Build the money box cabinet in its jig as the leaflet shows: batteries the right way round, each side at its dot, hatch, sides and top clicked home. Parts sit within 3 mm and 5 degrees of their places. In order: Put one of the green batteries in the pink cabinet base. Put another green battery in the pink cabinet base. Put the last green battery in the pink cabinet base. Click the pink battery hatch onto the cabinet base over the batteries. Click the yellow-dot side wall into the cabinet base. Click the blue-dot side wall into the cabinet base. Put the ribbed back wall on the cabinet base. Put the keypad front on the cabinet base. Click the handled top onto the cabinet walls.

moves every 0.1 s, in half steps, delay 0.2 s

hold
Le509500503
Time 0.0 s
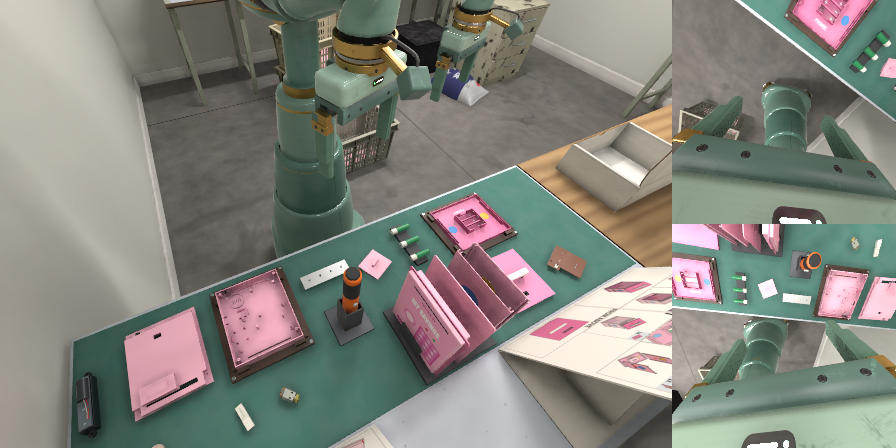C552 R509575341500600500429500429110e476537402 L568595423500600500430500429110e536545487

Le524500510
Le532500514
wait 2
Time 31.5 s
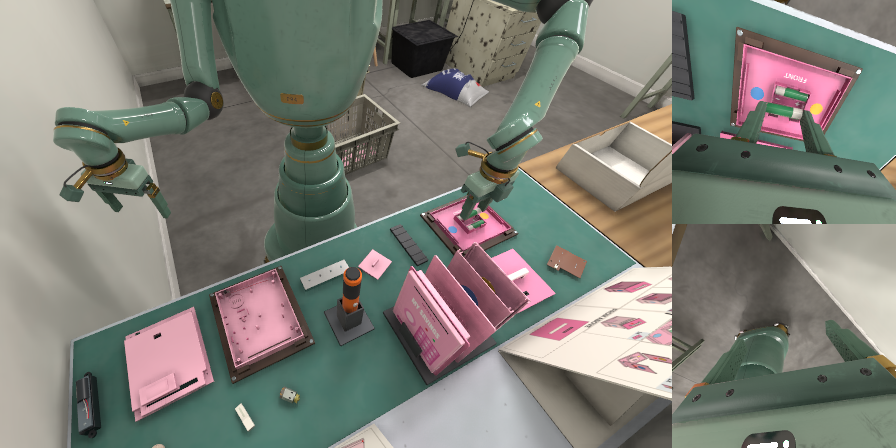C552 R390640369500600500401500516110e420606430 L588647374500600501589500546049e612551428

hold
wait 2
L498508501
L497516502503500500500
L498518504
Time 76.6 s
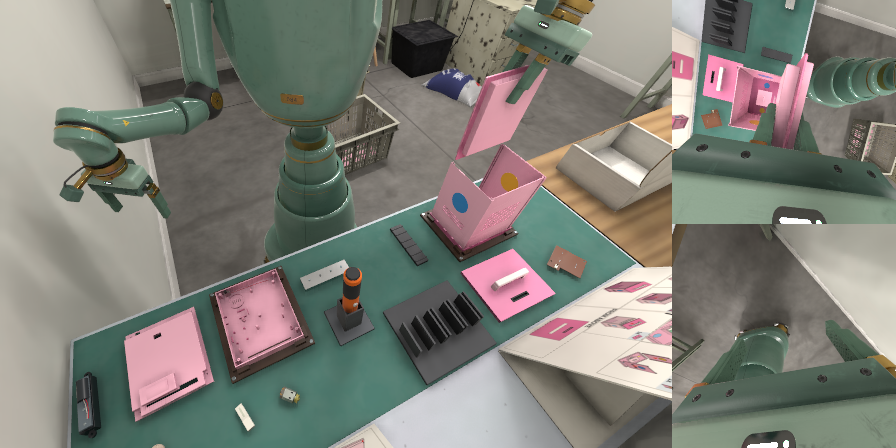C552 R390641368500600500401500516110e420606430 L580579386470594486456499590024e613519464

L500510503
L501510502
L500508500
L500506500
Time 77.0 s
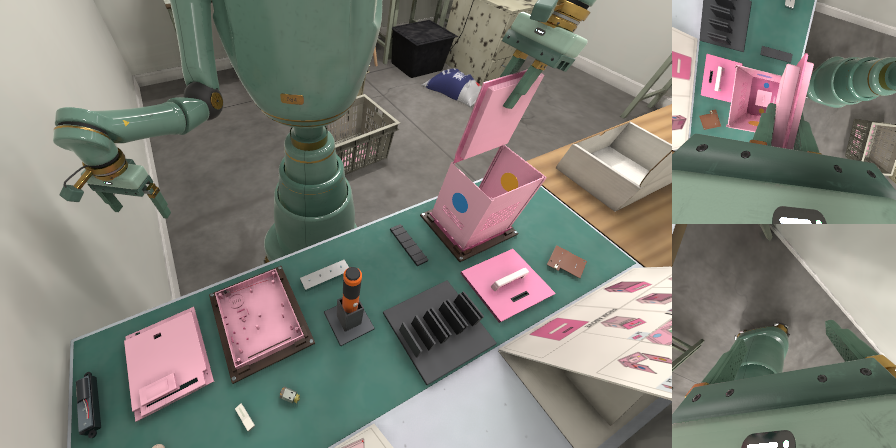C552 R390641368500600500401500516110e420606430 L580581386470594486456500590024e613520463

hold
hold
hold
L500518503
L500540503
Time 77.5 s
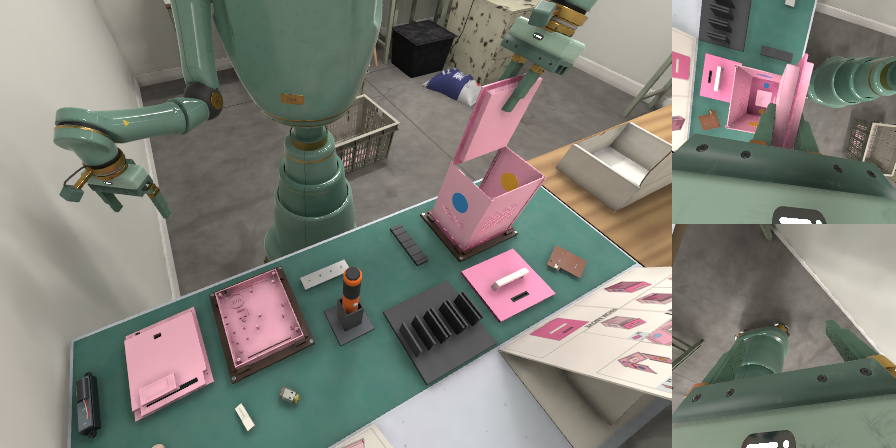C552 R390641368500600500401500516110e420606430 L580582386470594486456499590024e613520463

L500558503
L500566503
L500570503e506522484
L498570501
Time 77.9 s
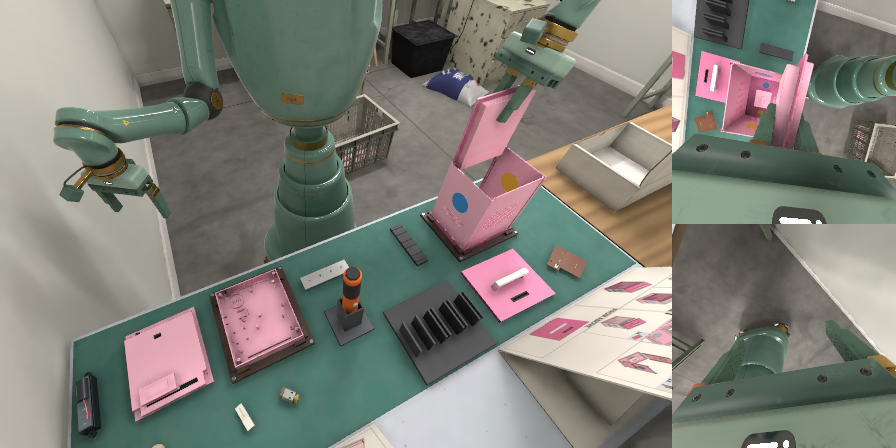C552 R390641368500600500401500516110e420606430 L580590386470594486456500590024e614522462

L498570501
L500570503
L500570503
L498566501
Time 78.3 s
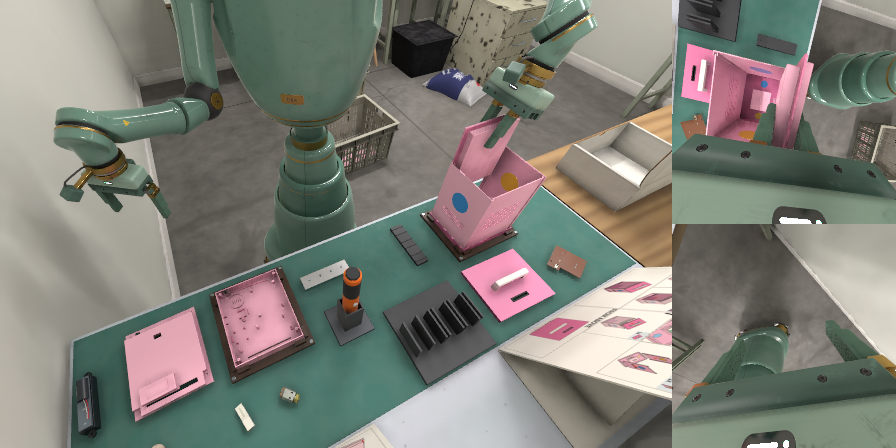C552 R390640368500600500401500516110e420607430 L580605386470594486456500590024e615526458

L498558501
L500548503
L500534503
L498522501
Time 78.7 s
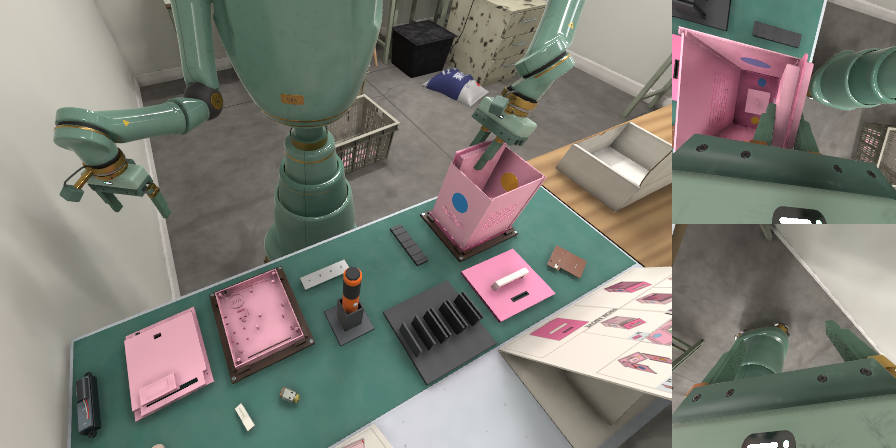C552 R390640368500600500401500516110e420607430 L580620386470594485456500590024e616529452

hold
hold
L498500501
hold
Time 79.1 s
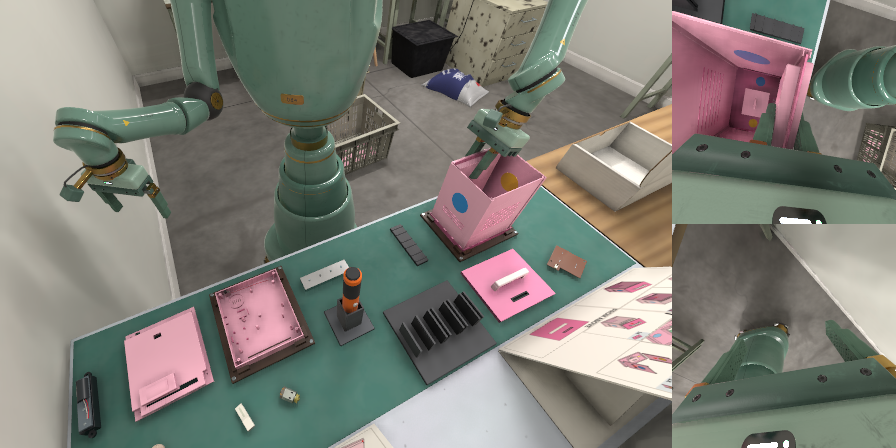C552 R390640368500600500401500516110e420607430 L580625386470594485456500590024e616531449

L498500501501500502540
L498498501501500502540
L500496500502500499540
L500496500502500499540
L501498502500500500500
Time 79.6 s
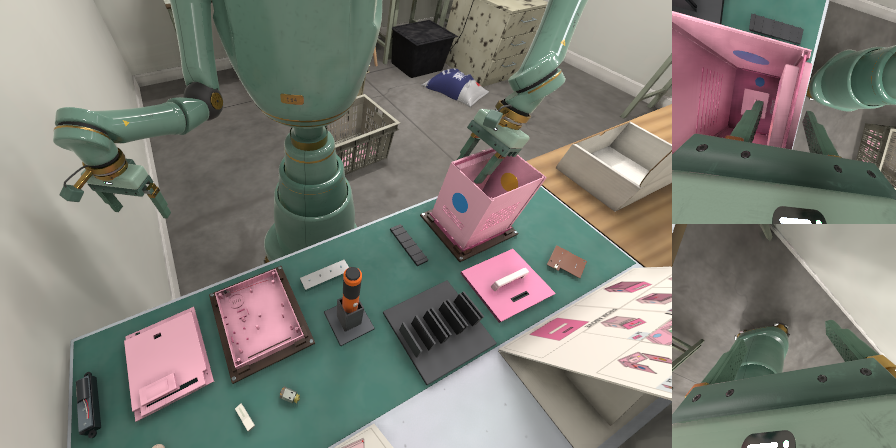C552 R390641368500600500401500516110e420607430 L580625386469594486456499590064e616531449

L501496502
L500492500
L500478500
L500462500
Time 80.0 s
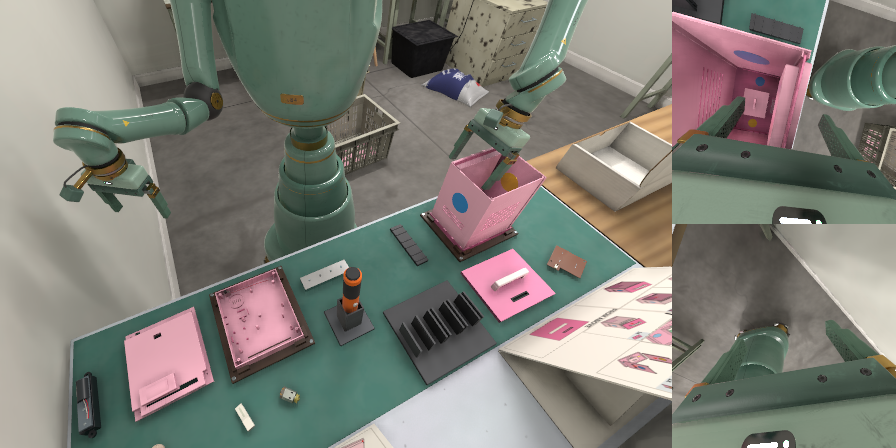C552 R390641368500600500401500516110e420607430 L580625386470594486456499590104e616531449

L502440499500504500500e499488530
L501426494500510497500
L507428478501526494500
L514440461504540492500
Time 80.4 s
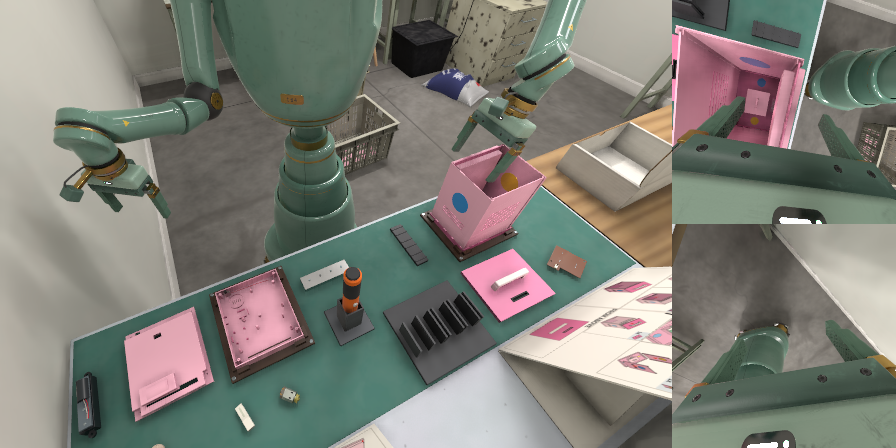C552 R390641368500600500401500516110e420607430 L580617386470594486457499590104e616529453

L522460441503552491500
L526480428502560489500
L526494426501562487500
L526500428500562486500
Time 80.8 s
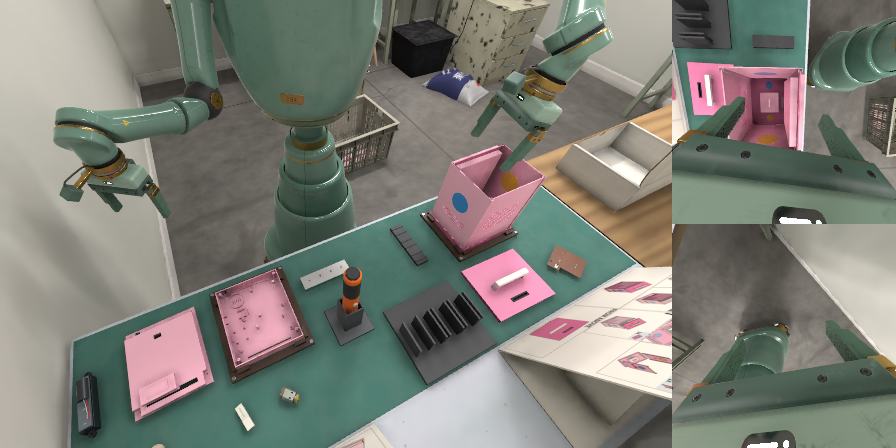C552 R390641369500600500401500516110e420606430 L583604379472596495481500598104e616531448

L524500430497562485500
L526502428495562486500
L526502428494562487500
L527502427492562489500
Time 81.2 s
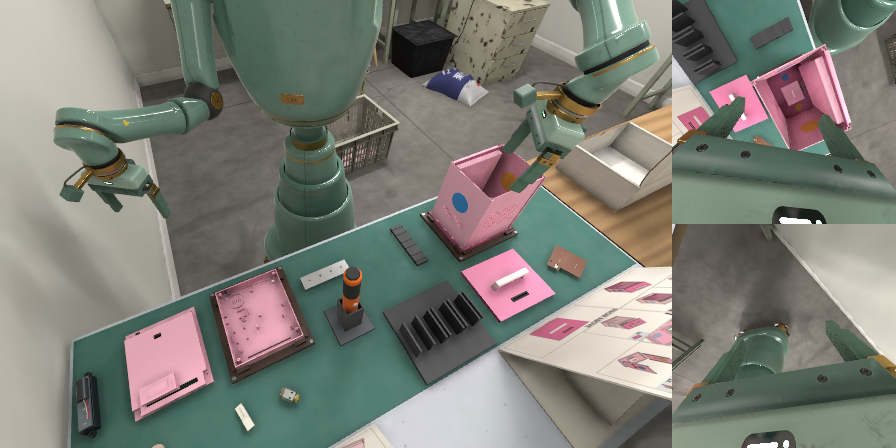C552 R390641368500600500401500516110e420606430 L588603363481598506526499596104e614540430

L528502425489562488500
L527504423489562488500
L523520428490556490500
L519538436490550492500e467522452
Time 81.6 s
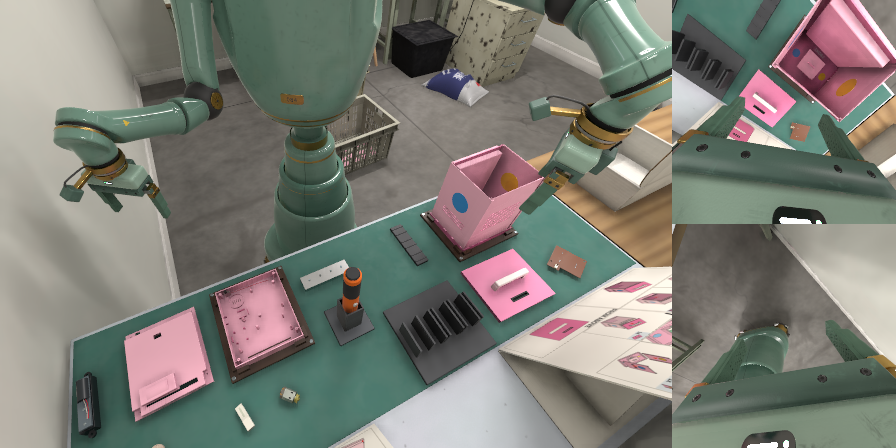C552 R390641368500600500401500516110e420606430 L594604348492599507566500575104e608547416

L516568453491538494500e473526468
L512590468492528496500
L506602484
L501602494
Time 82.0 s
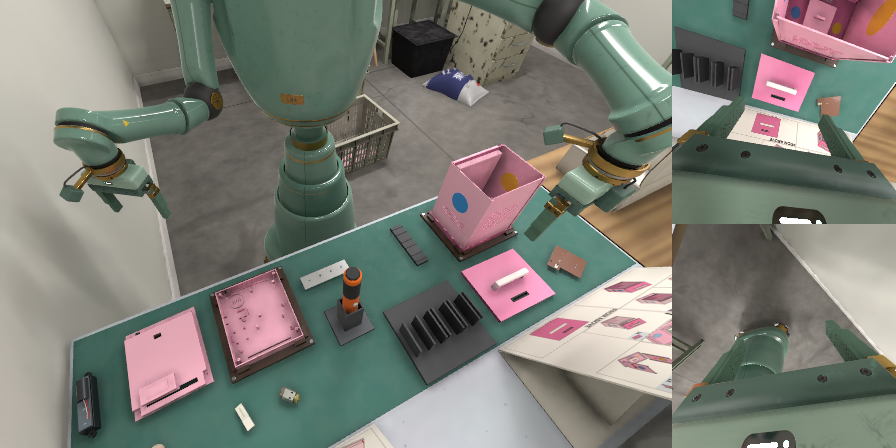C552 R390641368500600500401500516110e420606430 L599611335498600503588500547104e601552405

L500594500
L501584502
L501570502
L498558501
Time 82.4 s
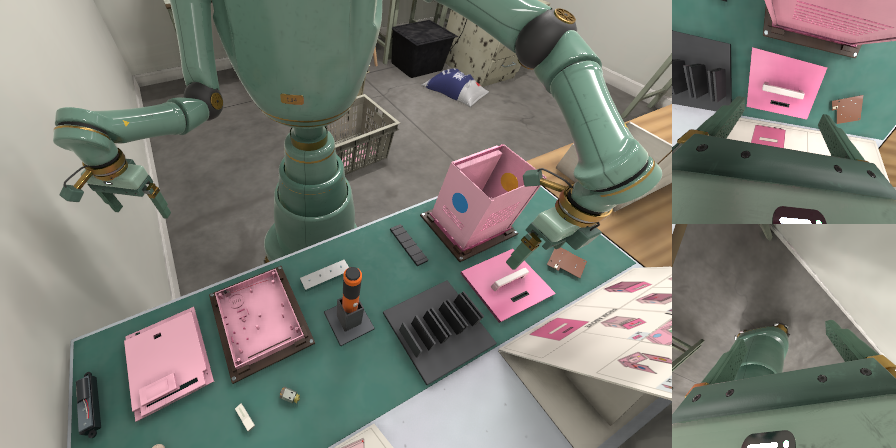C552 R390641368500600500401500516110e420607430 L599632333499600502591500542104e596560402

L498542501499502498500
L500530500
L501516502
hold
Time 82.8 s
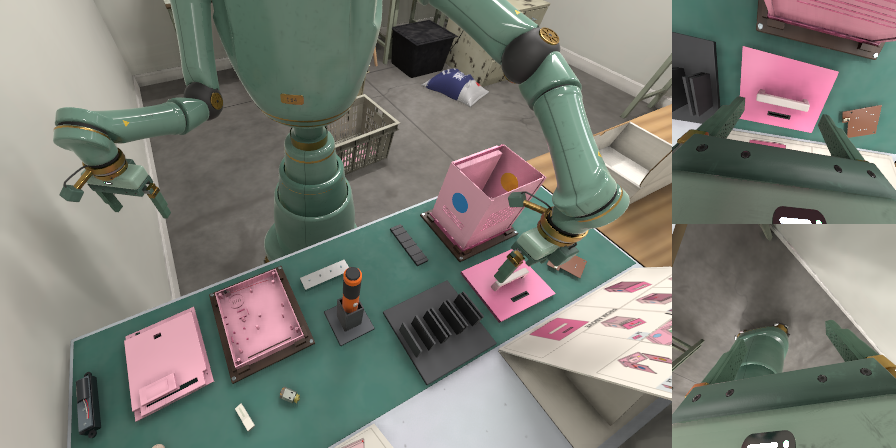C552 R390641368500600500401500516110e420607430 L599644333499600501591500541104e591566400

hold
hold
hold
L500514500
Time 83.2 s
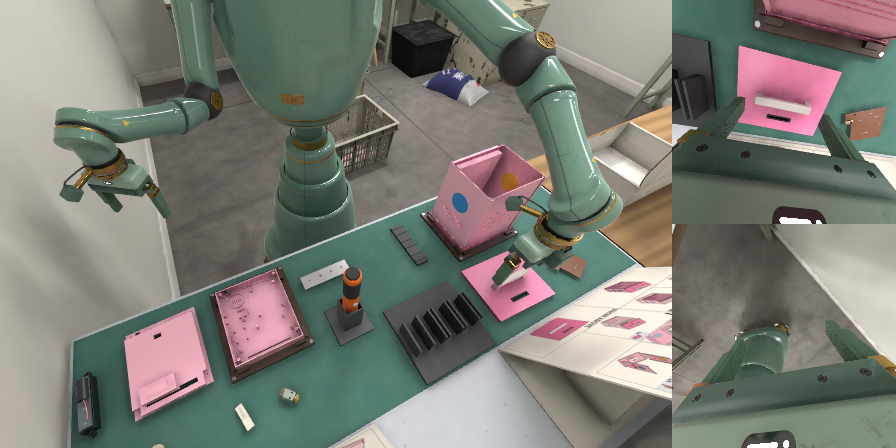C552 R390641368500600500401500516110e420607430 L600646333500600501591500541104e591567400

L499528498
L497536500
L500532500
L500528500
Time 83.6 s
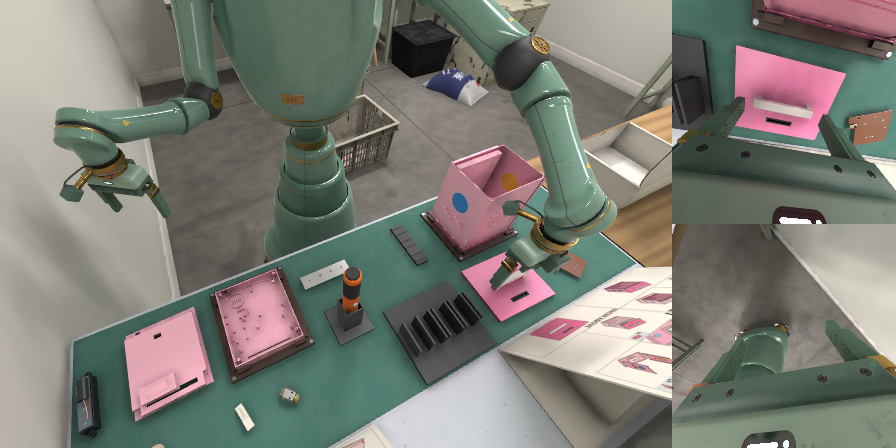C552 R390641368500600500401500516110e420607430 L599650333500600501591500541104e589569399

L500520500
L500510500
hold
hold
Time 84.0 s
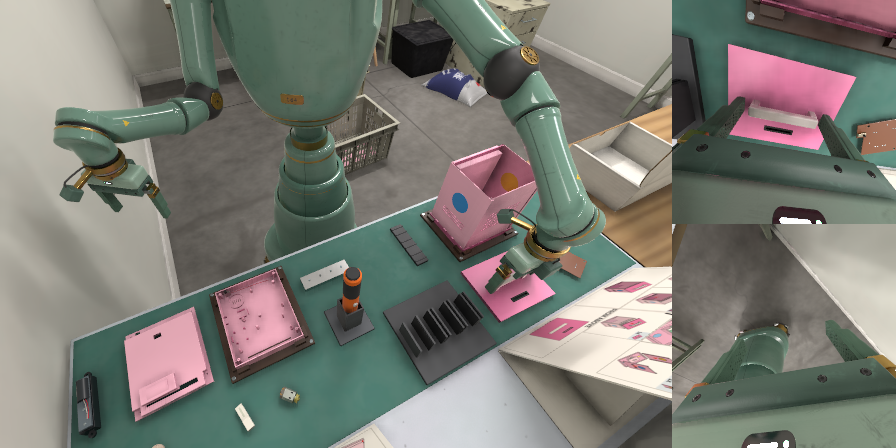C552 R390641368500600500401500516110e420607430 L599656333500600501591500541104e584572397

hold
L501500502499498498460
L500500503499498498460
L498500501500500500460
L500500500500500500490
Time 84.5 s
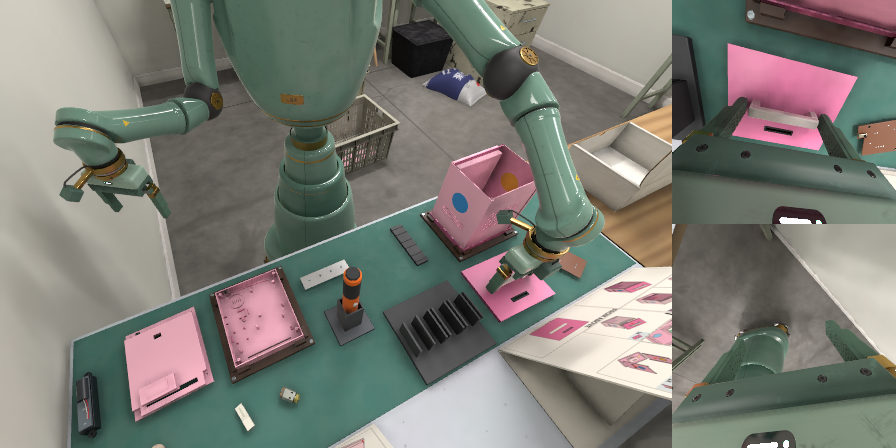C552 R390641368500600500401500516110e420607430 L599656333500600501591499541088e584572397

L500486500500500500490
L500464500500500500490
L500440500
L500418500e543456519
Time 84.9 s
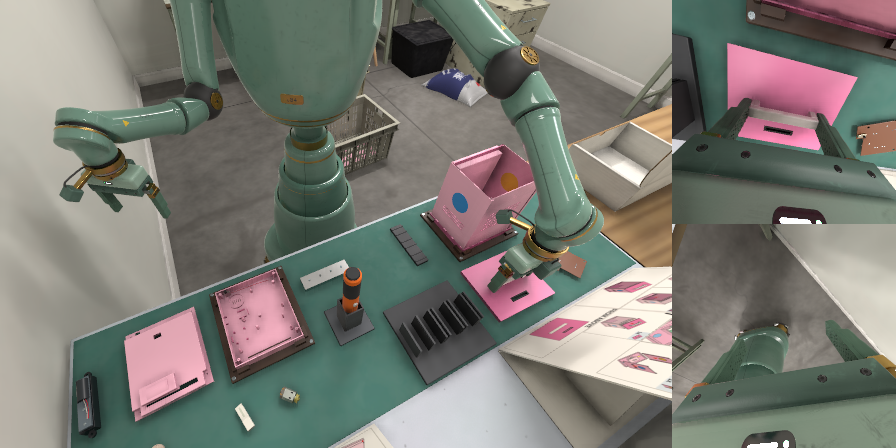C552 R390641368500600500401500516110e420607430 L599655333500600501591499542088e585572397

L500404500
L501396502
L500392503
L500390503
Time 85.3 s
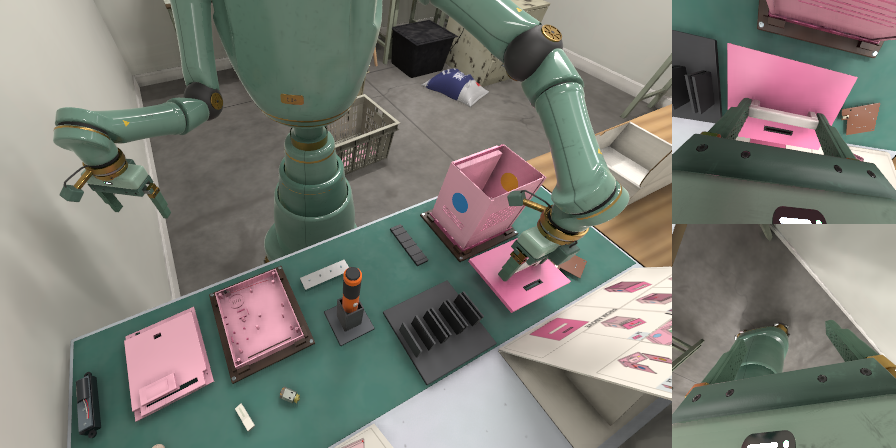C552 R390641368500600500401500516110e420607430 L599640332501600500591499542088e594564401

L497392507
L494394516
L491404533501498502500
L488418552
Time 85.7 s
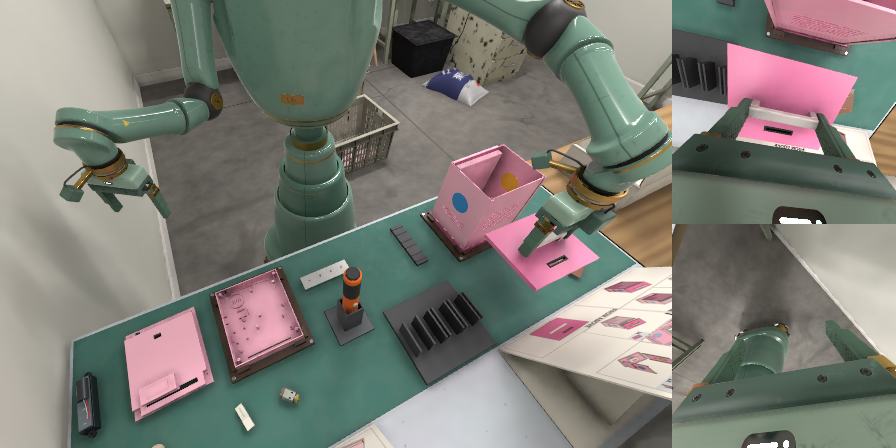C552 R390641368500600500401500516110e420607430 L599617333501600500591499542088e600555405

L483440570
L479462588503498500500
L475482598
L474494599502498503500
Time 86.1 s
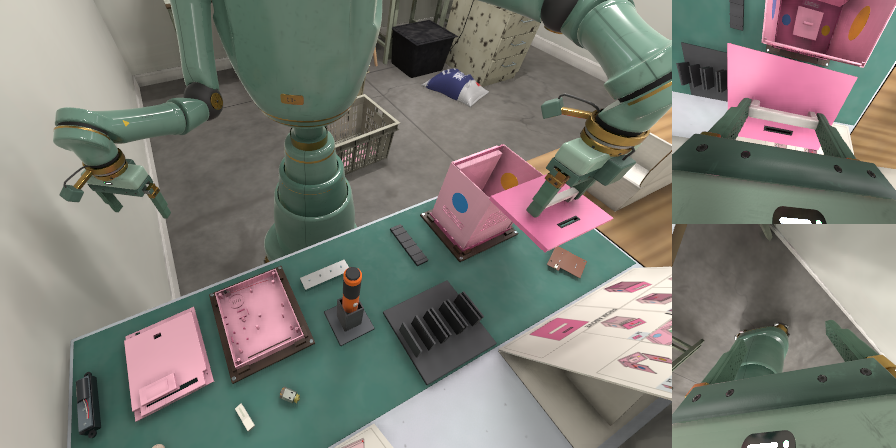C552 R390641368500600500401500516110e420607430 L597601343501600500591499543088e607547415

L476502592502498503500
L478508584
L482514569
L487524551
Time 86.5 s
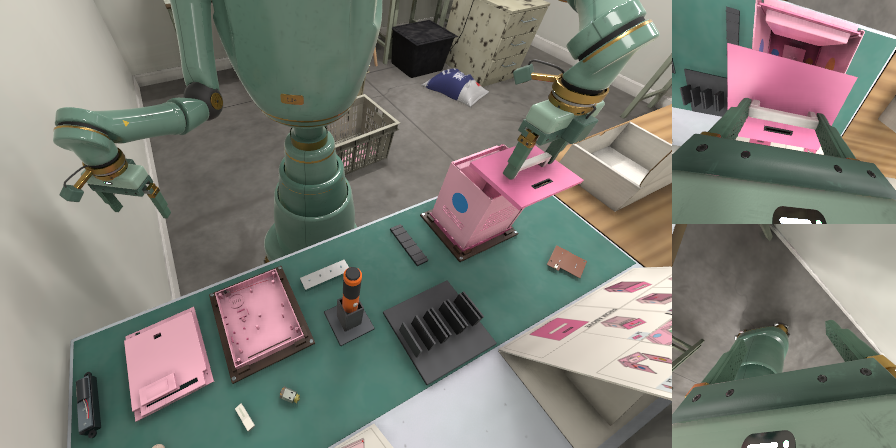C552 R390641369500600500401500516110e420607430 L591599363500600500590499544088e614539431

L491528533
L496528515
L499518506
L500508503
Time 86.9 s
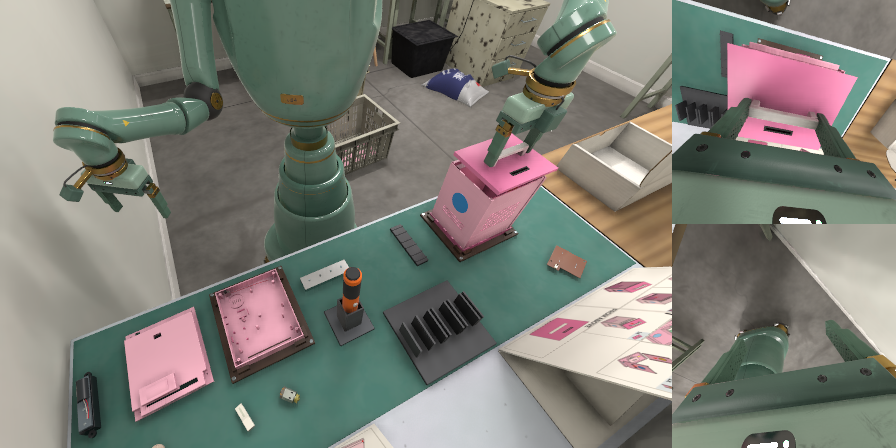C552 R390641369500600500401500516110e420607430 L588603374500600501590500544088e615535439

hold
hold
hold
hold
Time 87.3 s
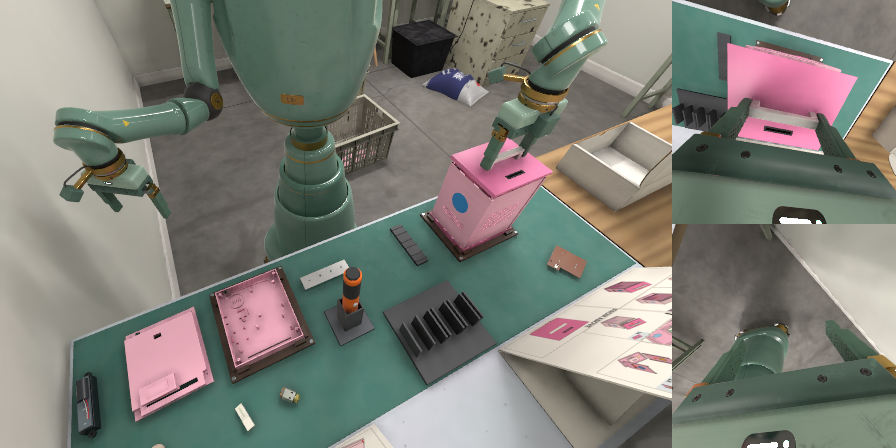C552 R390641368500600500401500516110e420607430 L588606375500600501590500544088e615535439

L500502500
L502506499500498500500
L503510500
L501510502
L498510501
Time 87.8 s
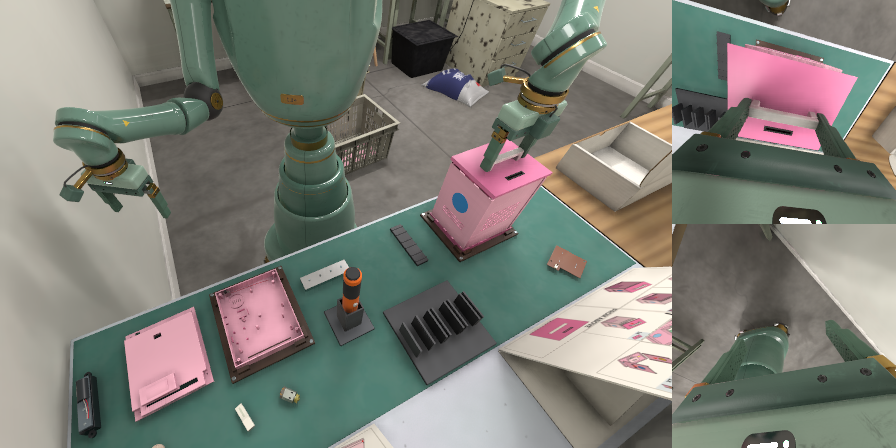C552 R390641368500600500401500516110e420607430 L588607374500600501589500545088e615535439

L498510501
L500510500
L500510500
L500510500
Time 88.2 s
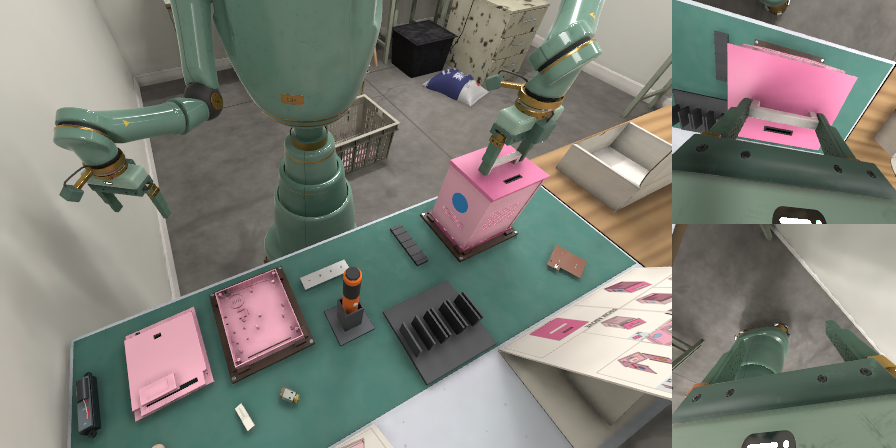C552 R390641368500600500401500516110e420607430 L588609375500600501589500545088e615535438

L500510500
hold
hold
L500506500501500502523
L500502500
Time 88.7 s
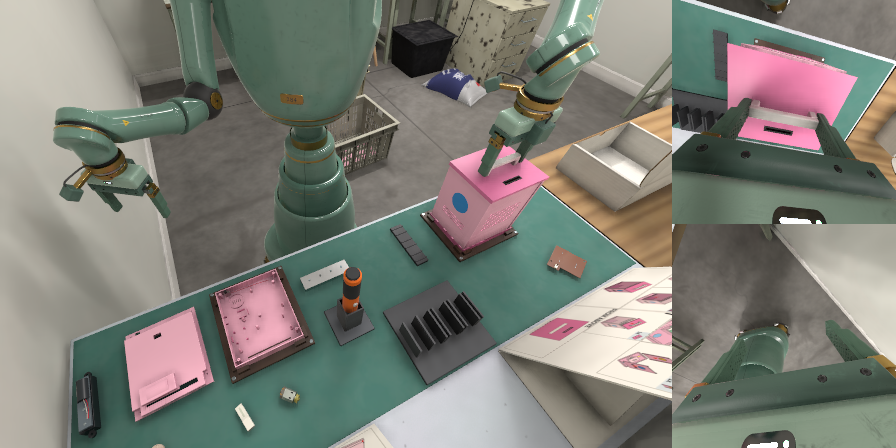C552 R390641369500600500401500516110e420607430 L589610375500600501589499545088e615536438

L500500500
L498494501
L498492501
L500490500
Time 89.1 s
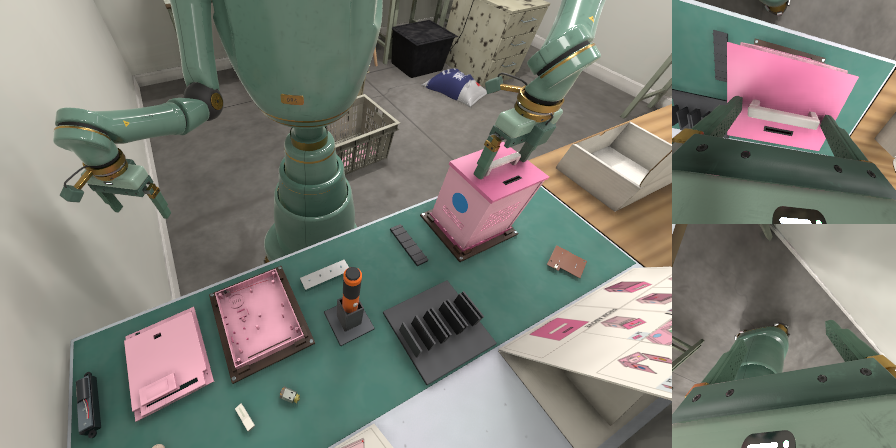C552 R390641368500600500401500516110e420607430 L589610374500600502589500545110e615536438

L502478499
L500460500
L500438503
L500424500
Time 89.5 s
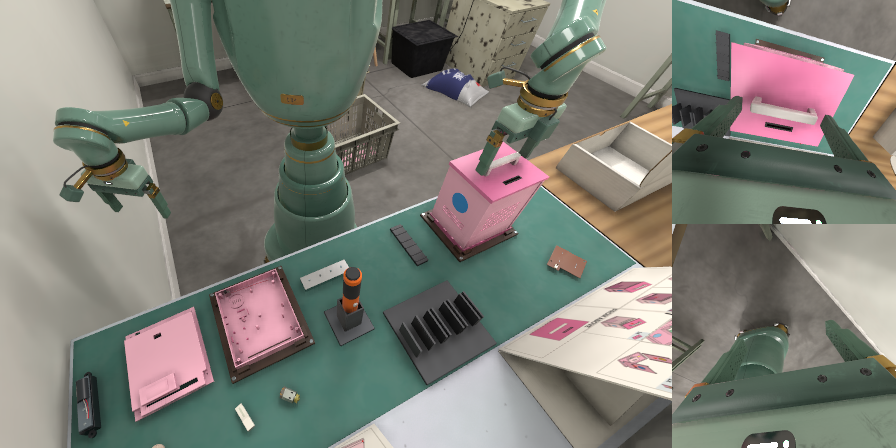C552 R390641368500600500401500516110e420607430 L589607374499600501589500545110e615535438

L500426500
L500438500e501504502
L500462500
hold
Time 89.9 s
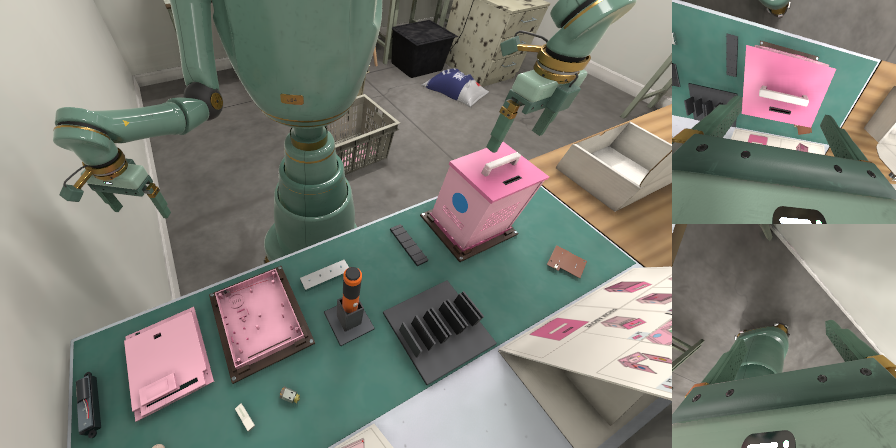C552 R390641368500600500401500516110e420607430 L589592374500600501589500545110e616533441

L500500500502500499500
hold
hold
hold
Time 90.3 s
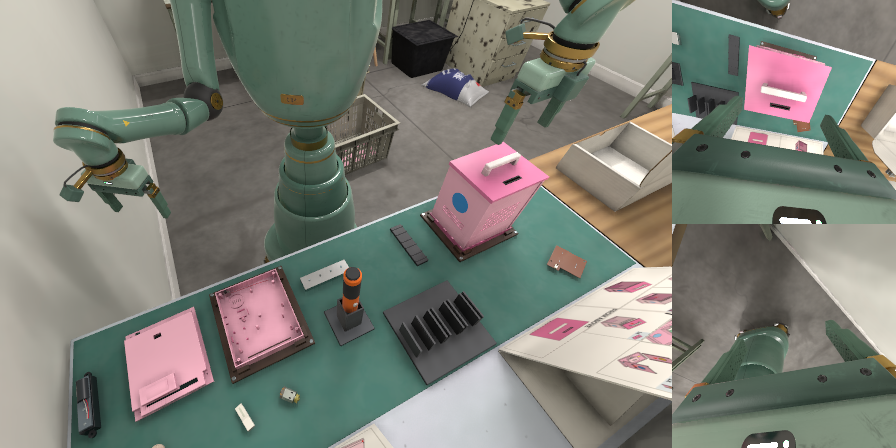C552 R390641368500600500401500516110e420607430 L589589374500600502589499545110e616534440

hold
hold
hold
hold
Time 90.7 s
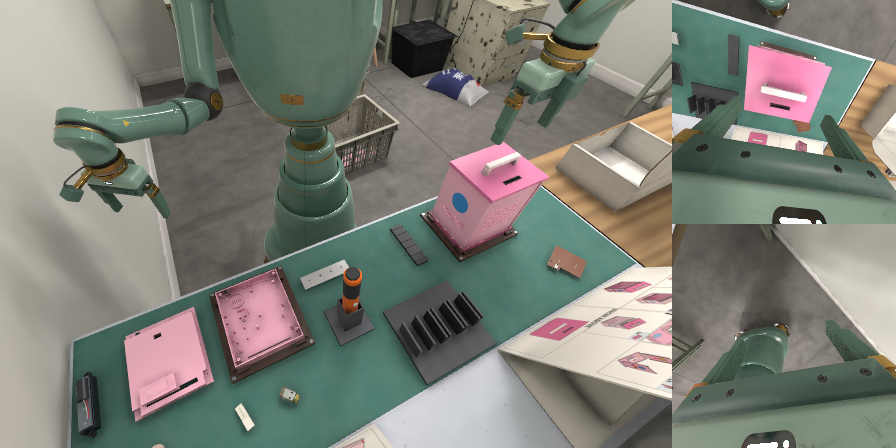C552 R390641368500600500401500516110e420607430 L589589374500600502589499545110e616534440

hold
hold
hold
hold
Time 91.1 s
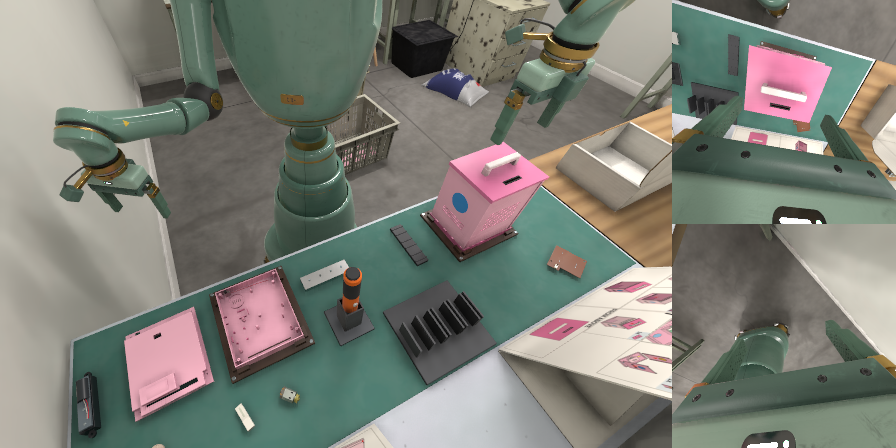C552 R390641368500600500401500516110e420607430 L589589374500600502589499545110e616534440

done
